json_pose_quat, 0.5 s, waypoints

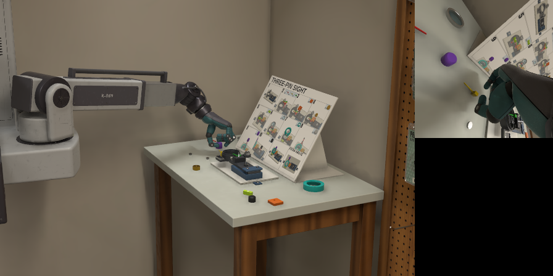R 678 244 30, -4 -32 -95, 99 -13 0, 3, tips 17 32 104, 19 64 105, 6 36 86, -9 31 78, -18 32 70. Base. Camera -83 -1946 733, 30 91 -28, 95 -31 0
{"arm": {"position": [0.678, 0.244, 0.030], "rotation": [0.108, 0.741, 0.652, -0.120], "gripper": 0.003, "thumb": [0.017, 0.032, 0.104], "index": [0.019, 0.064, 0.105], "middle": [0.006, 0.036, 0.086], "ring": [-0.009, 0.031, 0.078], "little": [-0.018, 0.032, 0.070]}, "base": [0.000, 0.000, 0.000]}

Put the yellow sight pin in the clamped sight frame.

{"arm": {"position": [0.678, 0.244, 0.023], "rotation": [0.114, 0.740, 0.650, -0.127], "index": [0.019, 0.063, 0.105], "little": [-0.018, 0.032, 0.071]}}
